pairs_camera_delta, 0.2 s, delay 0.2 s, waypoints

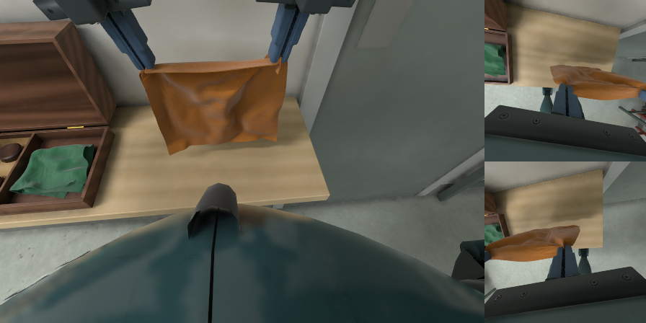R 52 -154 310, -16 43 89, 97 -10 22, 3. L -134 -140 300, 14 40 90, 99 -5 -13, 2. Base. Head -5 55. Camera 1305, 0 -57 -82

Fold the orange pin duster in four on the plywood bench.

R: position x=+0 y=-1 z=+1 rotation rx=+0.3 ry=+0.0 rz=+0.1 grip=+3 | L: position x=+0 y=+0 z=+0 rotation rx=+0.4 ry=-0.4 rz=+0.4 grip=-2 | base forward=+0 left=+0 turn_left=+0.0
